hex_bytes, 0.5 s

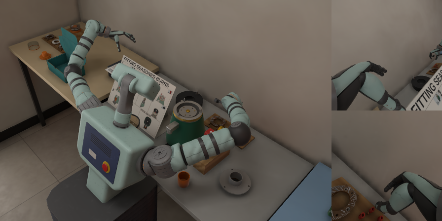R 366 1075 1222, -2 99 17, 70 -11 71, 18, tips 13 18 104, 13 60 105, 5 37 62. L -212 880 1569, 52 79 -33, -83 36 -43, 81, tips 13 10 103, 18 -89 104, 3 -89 105. Base. Camera 1193, 1 66 76, 100 -1 0

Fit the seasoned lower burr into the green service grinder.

ADD7FBAA494E68A763C5F800800800800800800800800800800800800800800800000800800800800800800800800800800800800
